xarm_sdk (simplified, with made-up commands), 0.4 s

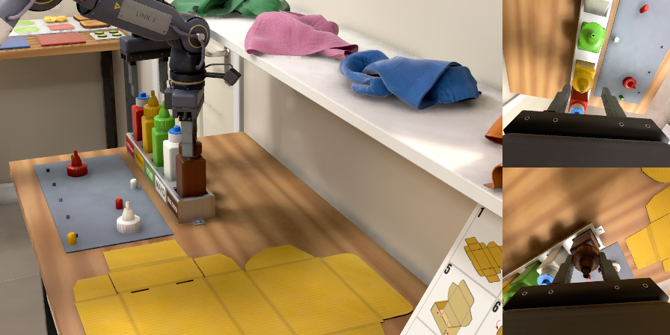R 588 -147 148, 0 0 -100, -44 -90 0, 44. L 580 117 191, 0 0 -100, -99 -11 0, 56. Base. Camera 160 -1517 678, 35 86 -37, 93 -38 0
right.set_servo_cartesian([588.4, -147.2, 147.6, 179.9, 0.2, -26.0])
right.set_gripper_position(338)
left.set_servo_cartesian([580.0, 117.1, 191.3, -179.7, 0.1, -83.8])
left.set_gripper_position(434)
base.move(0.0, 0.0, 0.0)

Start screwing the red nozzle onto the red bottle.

right.set_servo_cartesian([587.7, -147.1, 146.9, 180.1, -0.4, -81.7])
right.set_gripper_position(270)
left.set_servo_cartesian([492.7, 124.2, 186.2, -180.0, 0.4, -34.7])
left.set_gripper_position(461)
base.move(-0.1, 0.1, 0.0)
